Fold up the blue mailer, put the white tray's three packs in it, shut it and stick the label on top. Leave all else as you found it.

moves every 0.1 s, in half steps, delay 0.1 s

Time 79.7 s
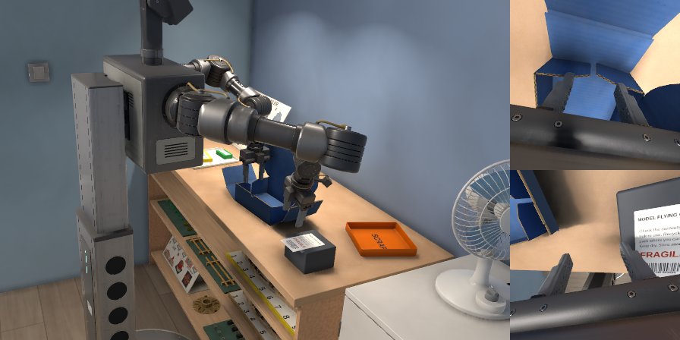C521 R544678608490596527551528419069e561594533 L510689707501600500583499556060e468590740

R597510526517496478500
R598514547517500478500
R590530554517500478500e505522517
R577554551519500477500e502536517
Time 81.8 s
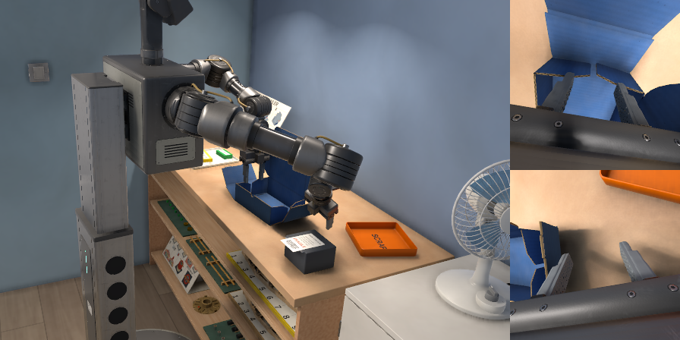C521 R568689634511584554565534432069e561606539 L510689707501600500583499556060e468590740

R461462568502498501500
R460466563495504491500e518482571
R456474565491508485500
R457486563486510486500
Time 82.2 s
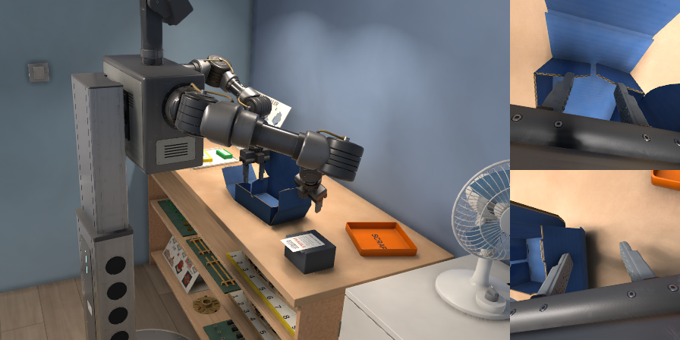C521 R559681649513583555565535433069e564605550 L510689707501600500583499556060e468590740

R458494559482510488500
R464498551480512487500
R468500543478512485500
R474508536480512487500
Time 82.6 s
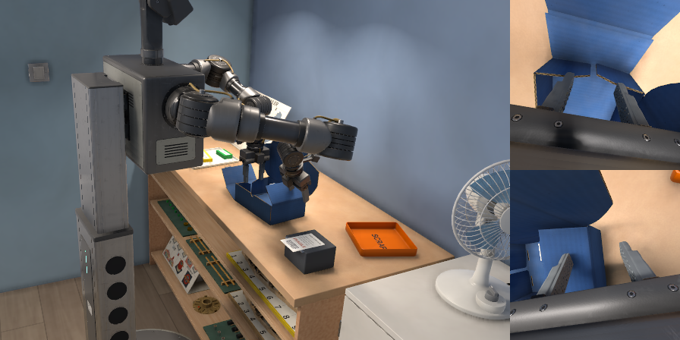C521 R550680660525587542562519424069e565602577 L510689707501600500583499556060e468590740

R480520525480512489500e470486612
R486528517481510492500e467486596
R491532511481508495500e472484577
R497536508487506500500e477498548
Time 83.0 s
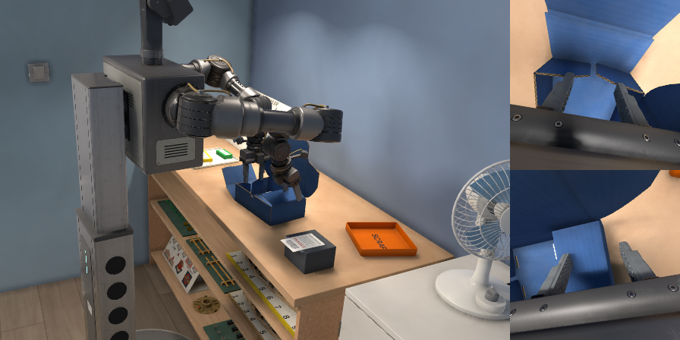C521 R546684665535590526557502418069e557597604 L510689707501600500583499556060e468590740

R500538503494502501500
R504544495
R507546491 L500512503500500503500
R510542487
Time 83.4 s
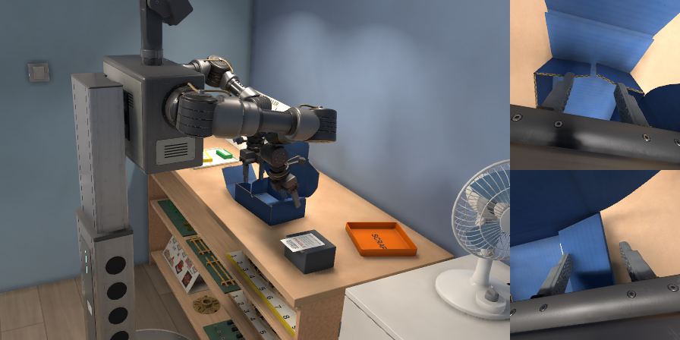C521 R546692665535590524556500417069e556601606 L510689707501600500583499556060e468590740

R513538487
R513534487e502532478
R510530487500500500480
R505520497
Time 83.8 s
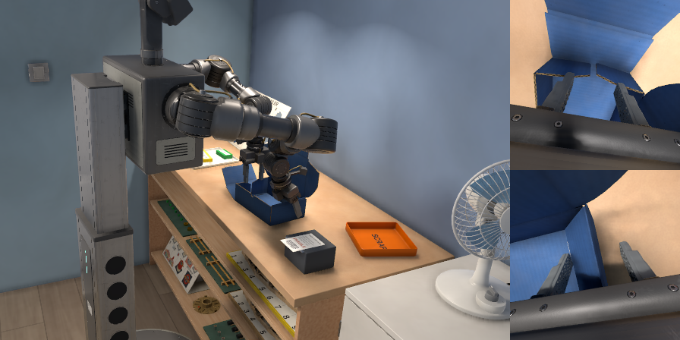C521 R548699662535590524556500417070e557607602 L510689707501600501583499556059e468590739

R499508504497500500460
R494502511
R497502510498500499467 L498514503
R503502500 L499512502
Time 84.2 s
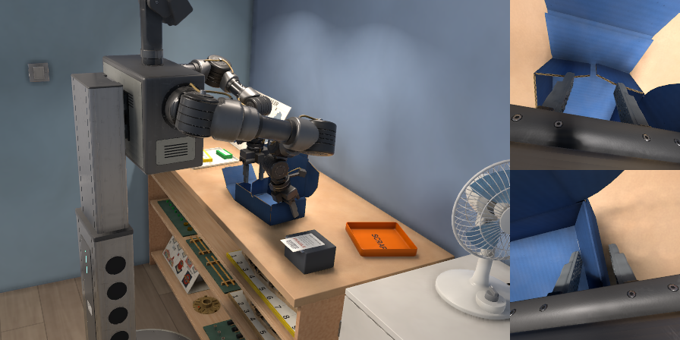C521 R547701664535591524556500417033e556609603 L510689707501600500583499556059e468590739

R508502493500502500487
L499512502
R504500498500500500491
R507500495
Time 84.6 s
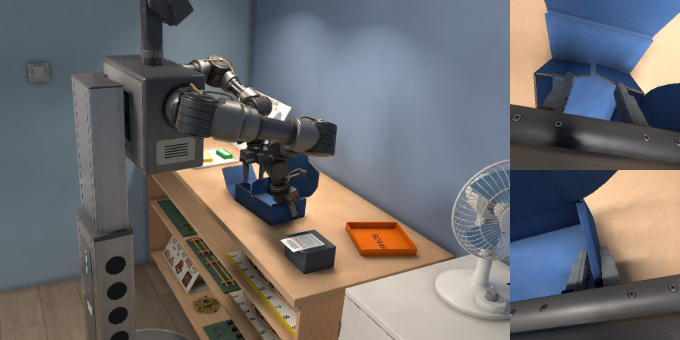C521 R548701662535590524556500417013e556609602 L510689707501600501583499556059e468590739

R505500497
R505502497
R504506498
R504514498500502497500
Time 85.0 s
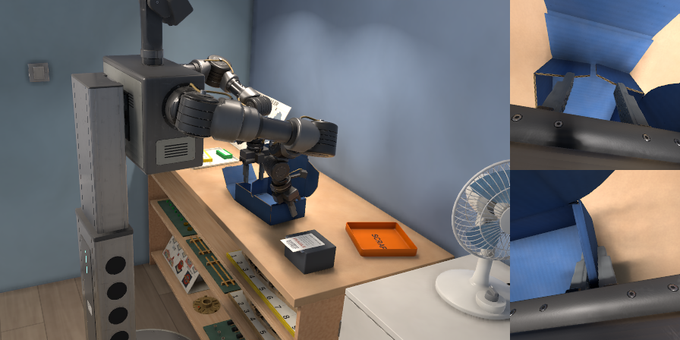C521 R548701662535591524556501417010e557609601 L510689707501600501583499556059e468590739

R504518498502502494500
R504522498503502492500
R504526498502502494500
R504532498502500494496
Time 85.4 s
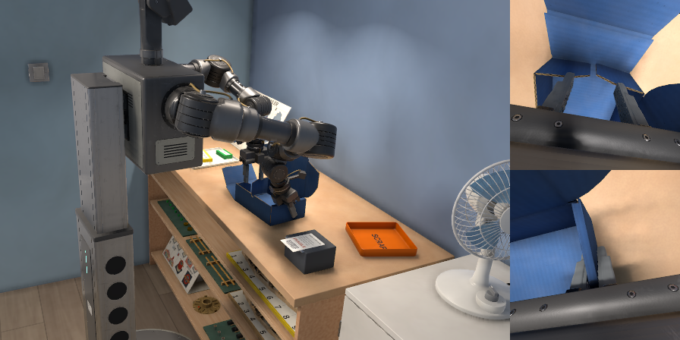C521 R548702662538589526556500417009e556610601 L510689707501600501583498556059e468590739

R504536498503500492510
R506538499506500489503
R506542499
R506544499506500489500
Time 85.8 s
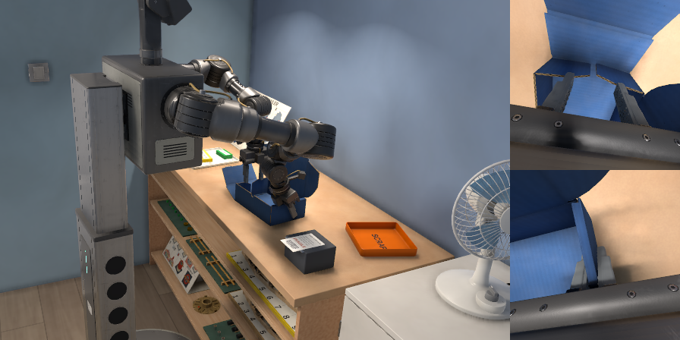C521 R548702662539588526556500417009e556611601 L510689707502600501583498556059e468590739

hold
hold
hold
hold
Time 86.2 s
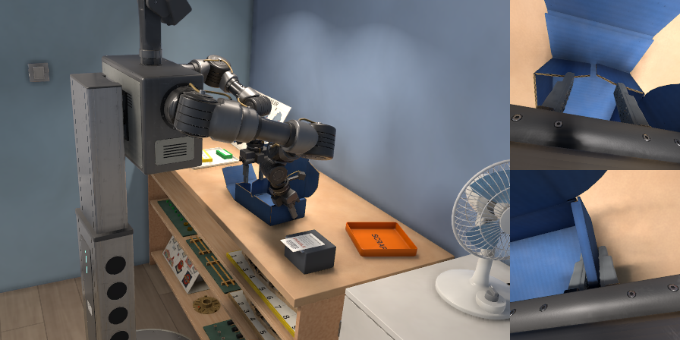C521 R548703662538589526556500417012e556612601 L510689707501600500583499556059e468590739

hold
hold
R507528501507500488500 L499482504
R507522501506500489500 L494456501499504502511
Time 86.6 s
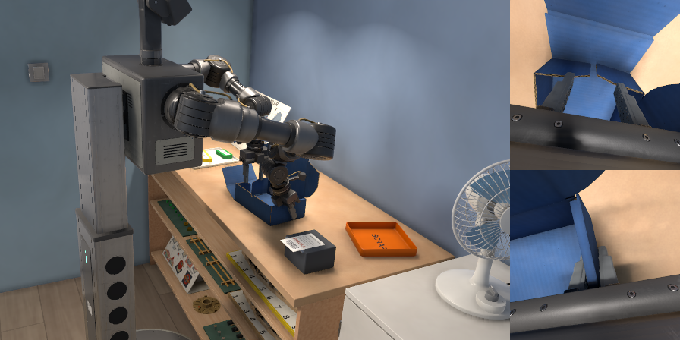C521 R548703662537590525556500417012e556612601 L510689707501600500583499556060e468590739

R506514502506500492500 L480452489500516497500
R506510502505500494500 L460470476501530496500
R506508502 L450478470501536493500
L448478472502538491500
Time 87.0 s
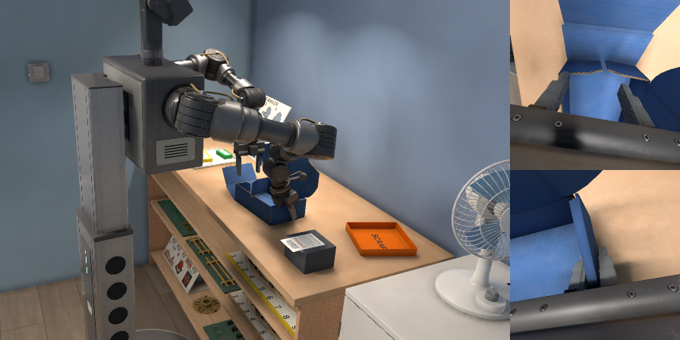C521 R548703662535590524556500417012e556611601 L504680704504600500591496542070e465584743

L447480473501538493500e483480512
L447482473501538493500e484482510
L444484484501538493500e476488517
L443488498501538493500e465492528
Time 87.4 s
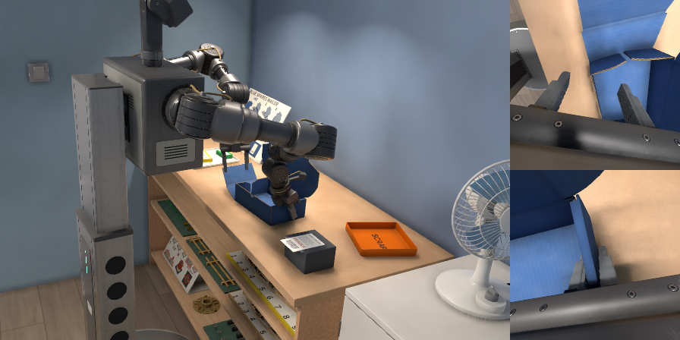C521 R548703662537590525556500417012e556612601 L492675698511599500598489515070e460580746

L445498520501538493500
L452506538501538493500
L459512549501538493500
L463514553501538493500
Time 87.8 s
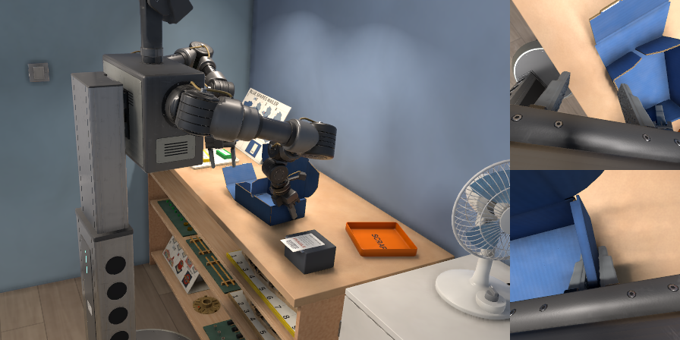C521 R548703662537590525556500417012e556611601 L479675704517599496597483483070e444581757

L465514554502538491500
L465514554502538491500
L466514555501538493500
L466514555501538493500
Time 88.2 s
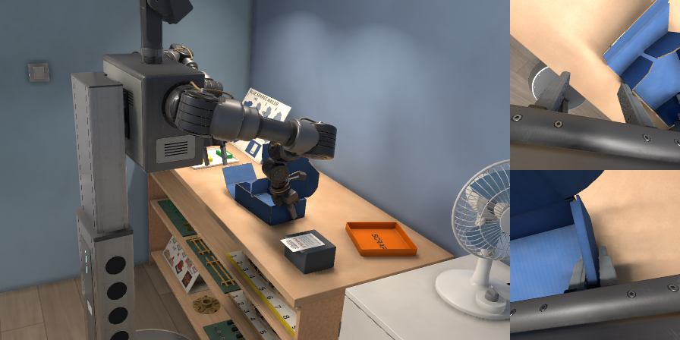C521 R548703662537590525556500417012e556611601 L471678716521597492587477456070e421586766

L466514552502538491500
L471514556503538490500
L486520566504534488500
L507526575510528485500
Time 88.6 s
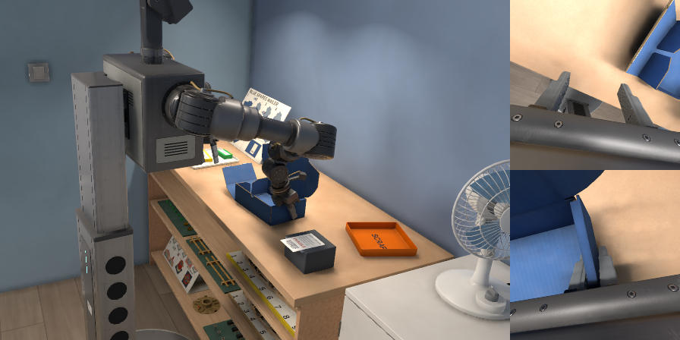C521 R548703662537590525556500417012e556611601 L465680727525596488572473436070e404588768

L543532578515524478500e476514498
L575534573517520475500
L590532570518518474500
L592530558517518475500
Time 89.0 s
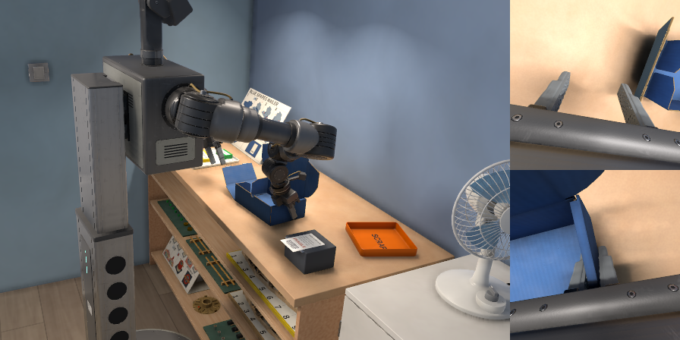C521 R548703662537590525556500417012e556611601 L478688745540591493553471421070e399594768

L588522514515516478500
L583508464509512482500
L581490434497512482500e551516494
L573476428482512483500e539506496
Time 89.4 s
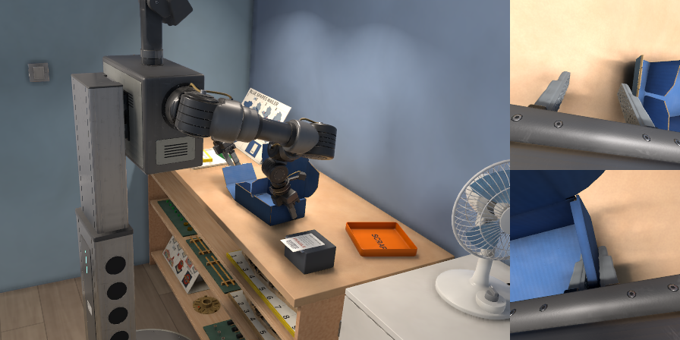C521 R548703662537590525556500417012e556611601 L493690743551586495542470414070e406598767

L558466434
L548464436497502498500
L546466437510496500500
L544474435516494502500
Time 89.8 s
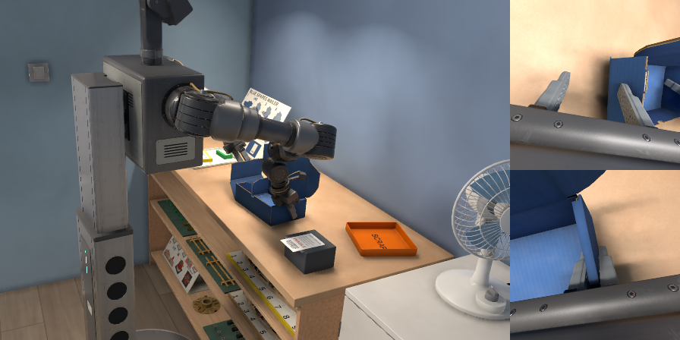C521 R548703662537590525556500417012e556611601 L506682727555583489537464414070e420597765

L542486434519492508500
L539494439520488513500e634470454
L534496445522488515500
L528498456522488515500
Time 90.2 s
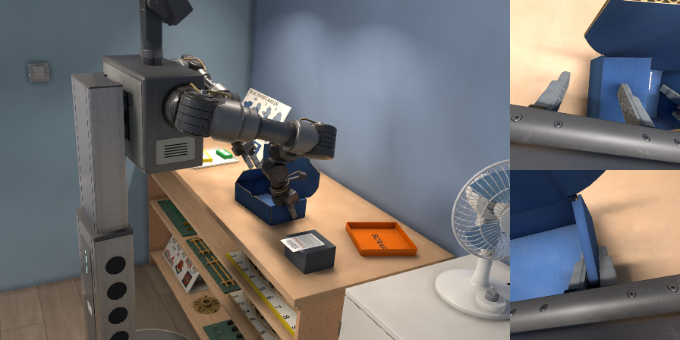C521 R548703662537590525556500417012e556611601 L513680715550586503545477413070e439594759

L523508465520488513500
L517520472518488512500
L509528482514490514500
L507532488510492516500
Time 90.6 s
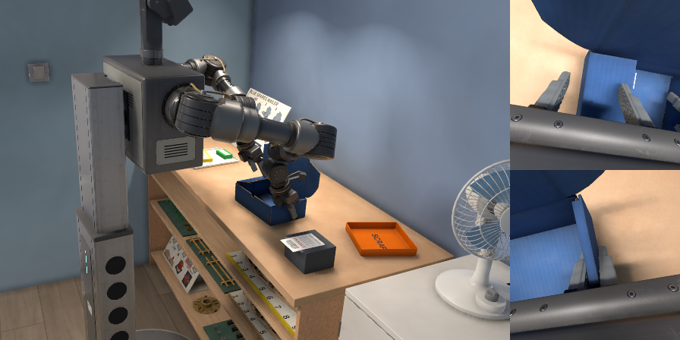C521 R548703662537590525556500417012e556611601 L517682708542589520553494415070e463590744

L505536494504494511500
L501540498
L498544506500500503500
L494546511
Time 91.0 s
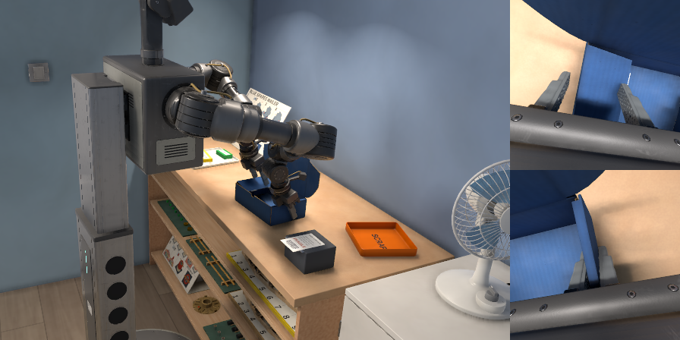C521 R548703662537590525556500417012e556611601 L518690707535591524556500417070e469596737

L492542514
L492538517
L492534517
L493530515500500500479
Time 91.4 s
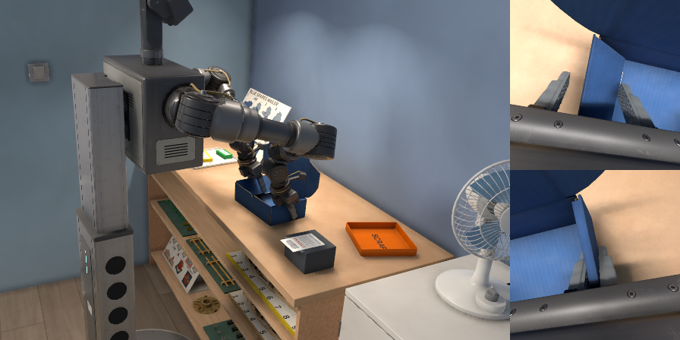C521 R548703662537590525556500417012e556611601 L516697709535591524556500417071e467601739

L498518506
L504506495500500500462
L507502495
L507502498502500501482
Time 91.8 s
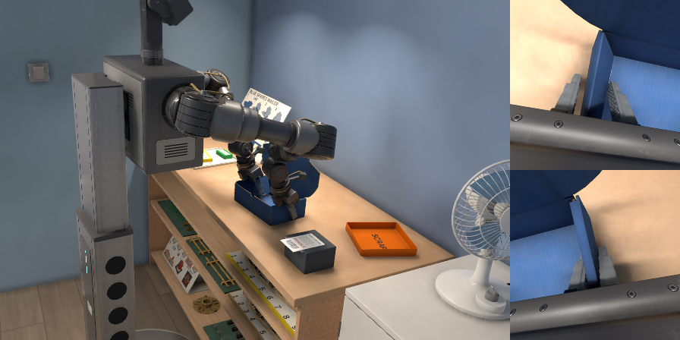C521 R548703662537590525556500417012e556611601 L516700708536591523556499417033e466604739

hold
L503500500500500500490
L500500503
L500500500500500500491e503492500
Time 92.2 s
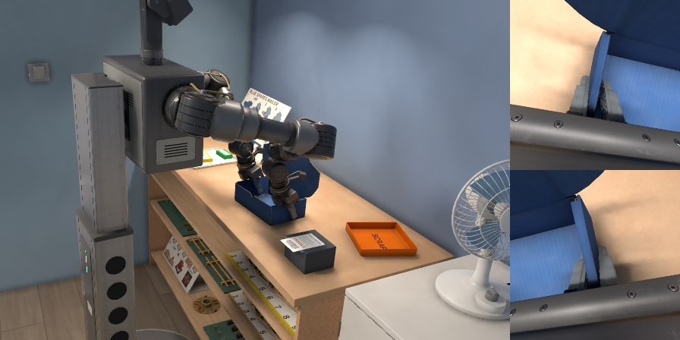C521 R548703662537590525556500417012e556611601 L516701710535590524556500417017e466604739

R504512498 L499500502e503492500
L500500500
L500502500
L500506500
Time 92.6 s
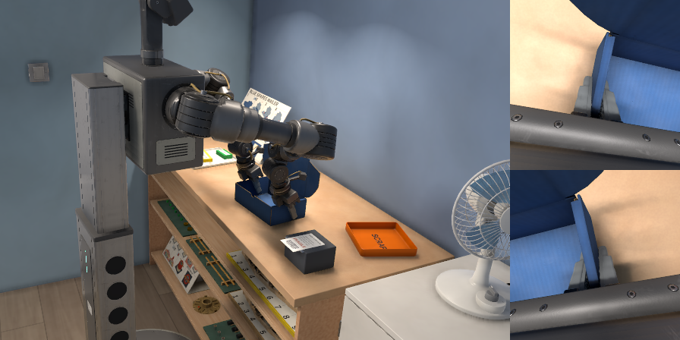C521 R548703662536590525556500417012e556611601 L515701710535590524556500417010e466603739

R504510501 L500512500501500498500
L500520500504500495500
L500526500504500495500
R503512500 L503528500502502497496
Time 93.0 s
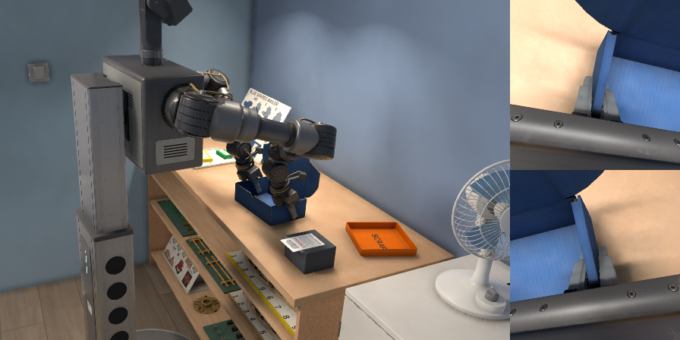C521 R548703662537590525556500417012e556611601 L515701710538589526557500418009e466604739

L503532500504502495509
L503534500506502492510
L504540501507502491503
L503540502509502489500
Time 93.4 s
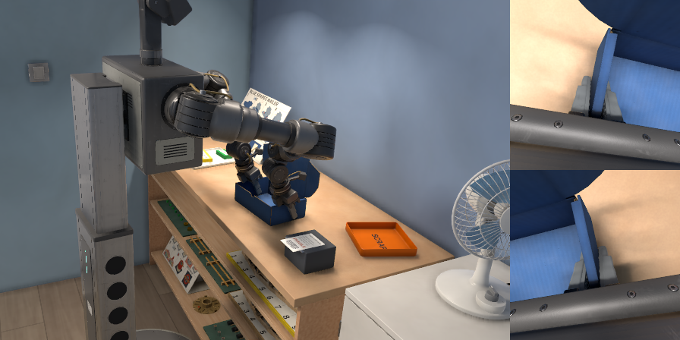C521 R548703662537590525556500417012e556611601 L516703710538589526556500417019e466605739

hold
hold
hold
R502502501500500500512 L503514502504500495512
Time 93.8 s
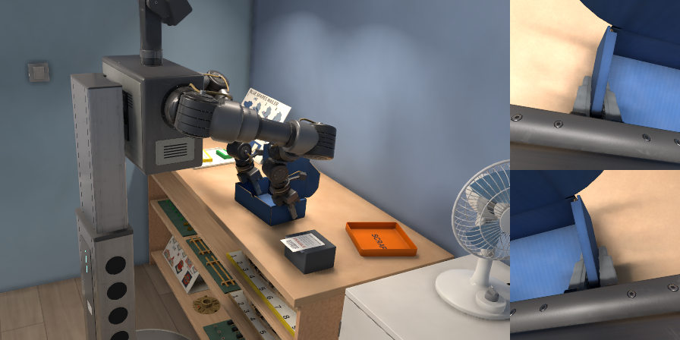C521 R548703662537590525555500417012e556611601 L515703710537589525556500417012e466605739

R500486500498500503518 L500486500498500503500
R491450493 L492442497501500498500
R474418482501498498500e510428513 L479408488504500495500
R466406473499498502500e504392527 L466396488
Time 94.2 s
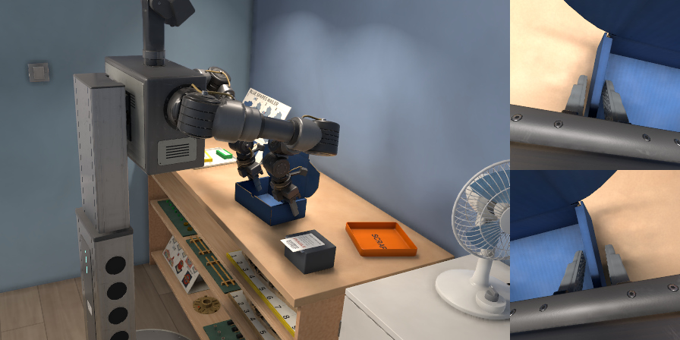C521 R547696661535591523555500417030e557608601 L514696709534591523556500417024e466601740

R472410465496500505500e505386517 L457404499
R498436445494502508500 L443442534
R525462423493502509500 L432478563500496500540
R541480413491500511500 L430496578499484502540e424486557
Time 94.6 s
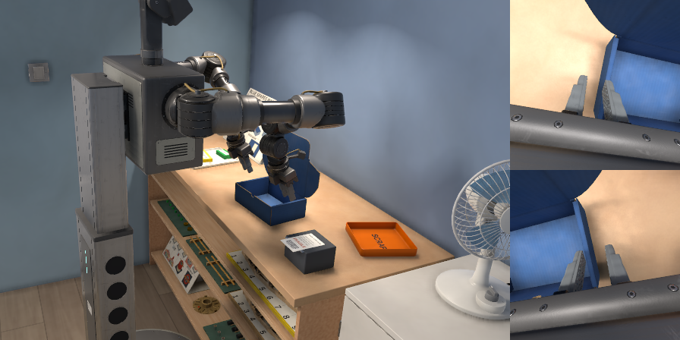C521 R545679648531593521556500417030e562586596 L501679715535591524557500418024e458587748

R545490408491500511500 L434500576496470502540
R546492407493500512500 L439500577496464502536
R543494414493500512500 L444500580496462502500
R527496447 L450500585496462502500
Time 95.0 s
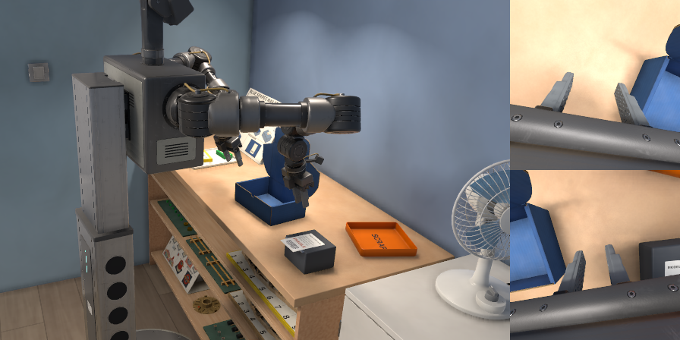C521 R553677631523596516556500417030e566584577 L489679730529592528572498431068e446586756

L453502591496462502500
L455502592496464502500e430490526
L456502590496464502500
L457500589494462501500
